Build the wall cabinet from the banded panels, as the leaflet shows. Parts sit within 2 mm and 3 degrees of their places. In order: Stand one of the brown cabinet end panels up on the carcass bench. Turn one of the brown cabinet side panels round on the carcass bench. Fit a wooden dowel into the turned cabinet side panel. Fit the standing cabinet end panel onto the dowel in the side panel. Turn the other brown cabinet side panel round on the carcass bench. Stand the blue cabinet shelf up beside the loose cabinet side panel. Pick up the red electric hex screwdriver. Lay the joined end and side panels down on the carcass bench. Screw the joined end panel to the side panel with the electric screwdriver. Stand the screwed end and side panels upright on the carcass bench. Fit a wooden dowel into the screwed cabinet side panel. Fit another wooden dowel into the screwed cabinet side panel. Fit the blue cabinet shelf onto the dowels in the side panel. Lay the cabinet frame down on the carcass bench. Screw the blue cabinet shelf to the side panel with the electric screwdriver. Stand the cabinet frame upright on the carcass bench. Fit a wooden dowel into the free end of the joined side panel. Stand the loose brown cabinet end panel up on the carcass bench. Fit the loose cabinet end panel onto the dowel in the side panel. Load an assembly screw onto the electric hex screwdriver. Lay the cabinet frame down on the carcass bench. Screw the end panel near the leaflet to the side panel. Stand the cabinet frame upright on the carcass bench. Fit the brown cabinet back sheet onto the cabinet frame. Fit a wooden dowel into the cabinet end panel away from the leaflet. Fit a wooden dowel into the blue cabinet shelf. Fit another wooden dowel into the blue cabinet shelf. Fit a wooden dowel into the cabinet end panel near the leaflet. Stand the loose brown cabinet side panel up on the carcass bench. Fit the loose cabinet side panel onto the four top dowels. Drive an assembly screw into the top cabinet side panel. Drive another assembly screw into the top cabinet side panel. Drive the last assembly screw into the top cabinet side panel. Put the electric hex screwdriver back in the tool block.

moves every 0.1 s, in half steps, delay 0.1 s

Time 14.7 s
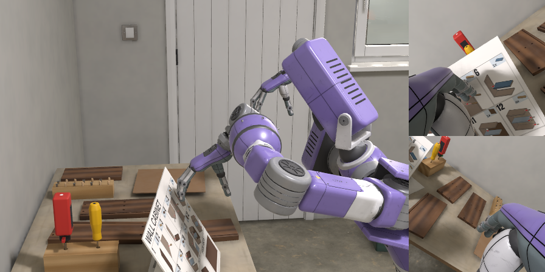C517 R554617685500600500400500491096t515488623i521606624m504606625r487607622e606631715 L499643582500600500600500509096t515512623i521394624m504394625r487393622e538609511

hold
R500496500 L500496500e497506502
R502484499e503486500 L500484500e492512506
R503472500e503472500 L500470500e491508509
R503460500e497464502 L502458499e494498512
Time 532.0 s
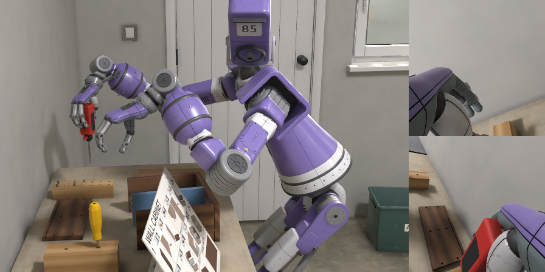C517 R397634717513598484436496423033t500522622i524565625m506574626r486566621e467625763 L438619602476597491591526533036t515478625i521428626m504428625r487427622e514627579

B503504510
hold
hold
hold
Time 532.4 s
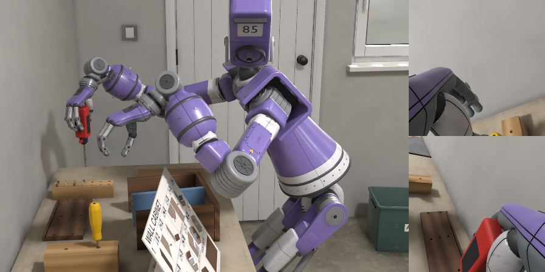C517 R396634711513598485438496421033t500522622i524565625m506574626r486566621e463625757 L440619598476597490590526536036t515478625i521428626m504428625r487427622e518627575

hold
hold
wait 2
E497500
E483500
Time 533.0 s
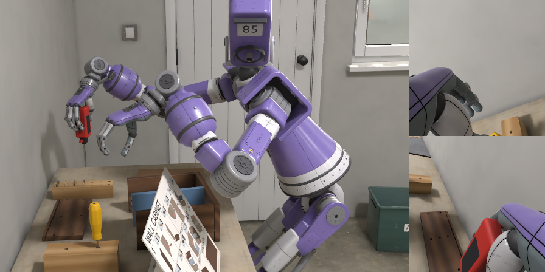C517 R396634711513598484438496421033t500522622i524565625m506574626r486566621e463625757 L440618598476597490590526536036t515478625i521428626m504428625r487427622e518627575

E459499
E430498
E401498
E376497
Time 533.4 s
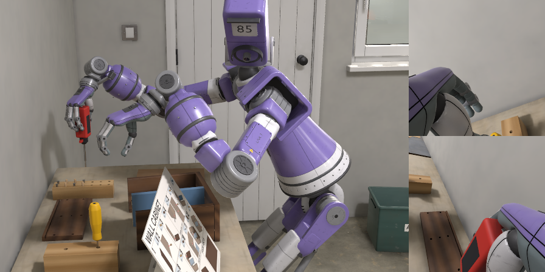C517 R396634711513598484438496421033t500522622i524565625m506574626r486566621e463625757 L440618598476597490590526536036t515478625i521428626m504428625r487427622e518627575

E356497
E343496
E337496
E339496
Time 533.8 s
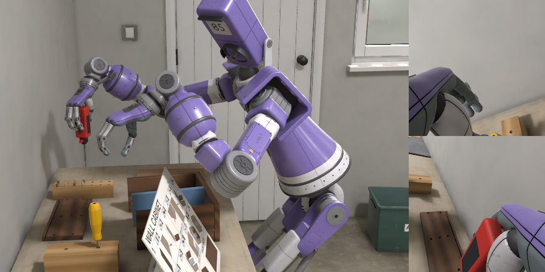C517 R396634711513598484438496421033t500522622i524565625m506574626r486566621e463625757 L440619598476597490590526536036t515478625i521428626m504428625r487427622e518627575

E350496
E368497
E393497
E422498
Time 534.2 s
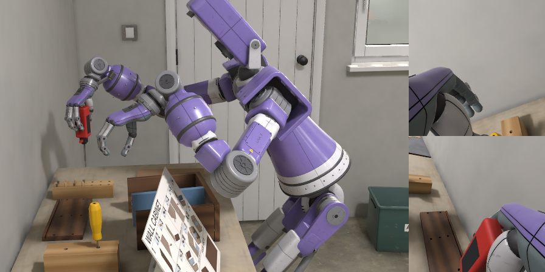C517 R396634711513598484438496421033t500522622i524565625m506574626r486566621e463625757 L440619598476597490590526536036t515478625i521428626m504428625r487427622e518627575

E453499
hold
hold
hold
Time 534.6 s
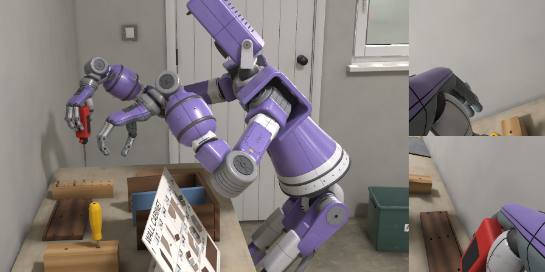C517 R396634711513598484438496421033t500522622i524565625m506574626r486566621e463625757 L440619598476597490590526536036t515478625i521428626m504428625r487427622e518627575

hold
hold
hold
R501502514500502500500 L496500509500502500500
R501510526500504500500 L491500518500504500500
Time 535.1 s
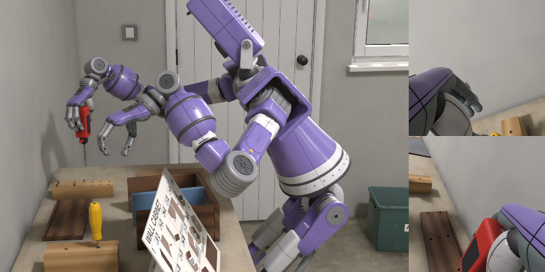C517 R396634711513598484438496421033t500522622i524565625m506574626r486566621e463625757 L440618598476597490590526536036t515478625i521428626m504428625r487427622e518627575

R496524523500504500500 L492502520
R492534510 L493502516500502500500
R490534500 L495500507
R491524496
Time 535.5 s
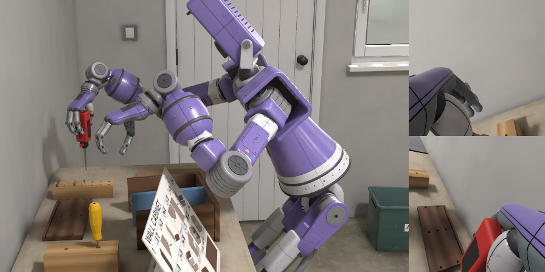C517 R395641715513598484436496423033t500522622i524565625m506574626r486566621e465628760 L438619602476597491590526534036t515478625i521428626m504428625r487427622e515628576

R495512497
hold
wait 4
R502496500
hold
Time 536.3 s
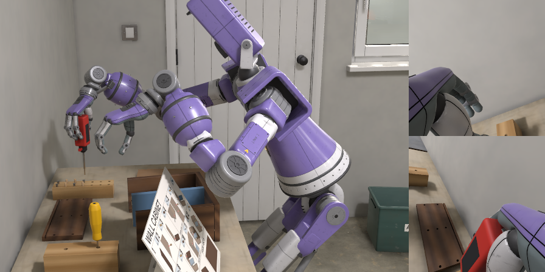C517 R394643714513598484436496423033t500522622i524565625m506574626r486566621e465629759 L438619602476597491590526534036t515478625i521428626m504428625r487427622e514628577

hold
hold
R495506497
R491516496
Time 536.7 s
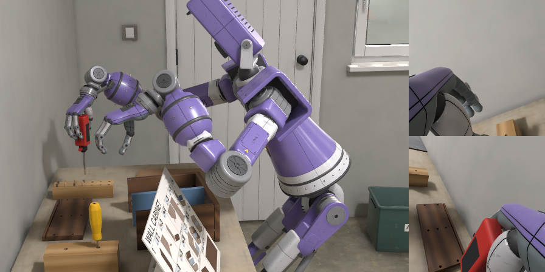C517 R394643714513598484436496423033t500522622i524565625m506574626r486566621e465629759 L438619602476597491591526534036t515478625i521428626m504428625r487427622e514628577

R493518495
R496516499
R498514500
R500512500500502500500
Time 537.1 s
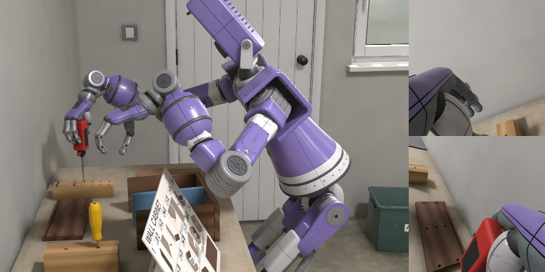C517 R392647714513598484437496423033t500522622i524565625m506574626r486566621e465630758 L438619602476597491591526534036t515478625i521428626m504428625r487427622e514628577

R500510500
R500508500
R500510500
R500512500
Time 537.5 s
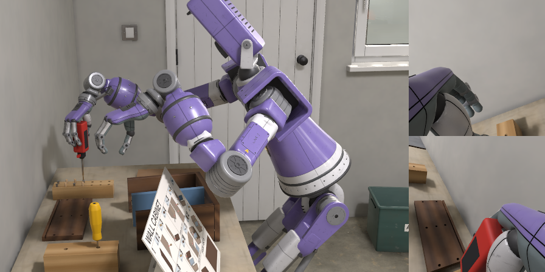C517 R392649713512598484436495423033t500521622i524565625m506574626r486566621e465631758 L438619602476597491590526534036t515478625i521428626m504428625r487427622e514628577

R498512498
hold
R498512500
hold
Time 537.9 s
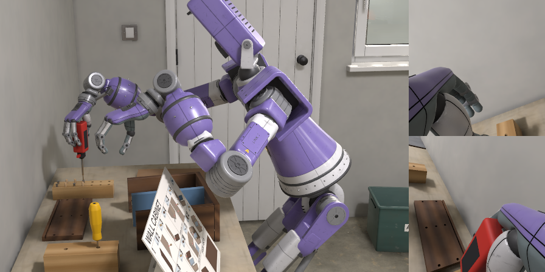C517 R392649713512598484436496423033t500521622i524565625m506574626r486566621e465630757 L438619602476597491590526534036t515478625i521428626m504428625r487427622e514628577

R500512502
hold
R503512504
hold
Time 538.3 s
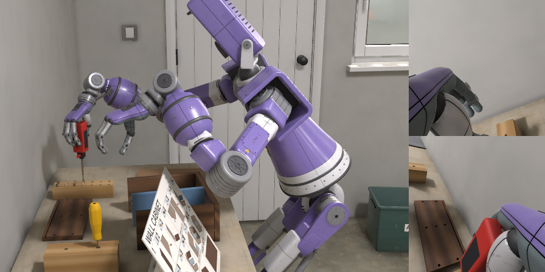C517 R392649713512598484436496423033t500521622i524565625m506574626r486566621e465630757 L438619602476597491590526534036t515478625i521428626m504428625r487427622e514628577

R503512504
R502512502
R502512500
hold
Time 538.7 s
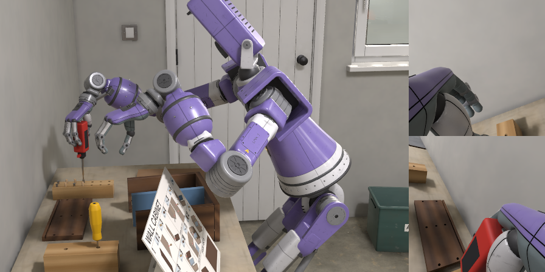C517 R392649714512598484436495423033t499521622i524565625m506574626r486566621e466631758 L438619602476597491590526534036t515478625i521428626m504428625r487427622e514628577

R500512500
R498512500
hold
hold
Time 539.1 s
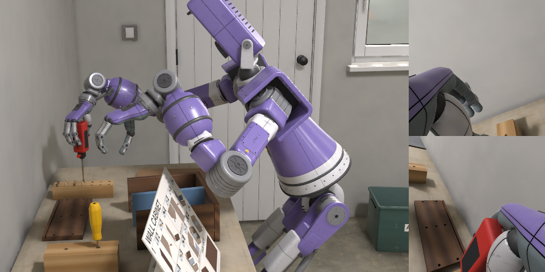C517 R392649713512598484436495423033t499521622i524565625m506574626r486566621e466631758 L438619602476597491590526534036t515478625i521428626m504428625r487427622e514628577

hold
hold
hold
hold
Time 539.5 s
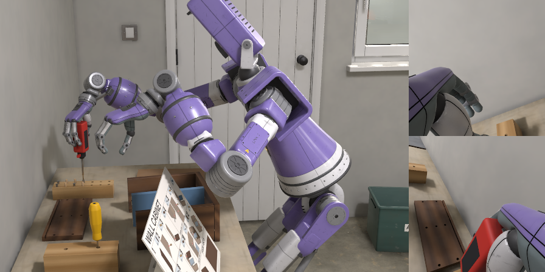C517 R392649713512598484436495423033t499521622i524565625m506574626r486566621e465631758 L438619602476597491590526534036t515478625i521428626m504428625r487427622e514628577

hold
hold
hold
hold
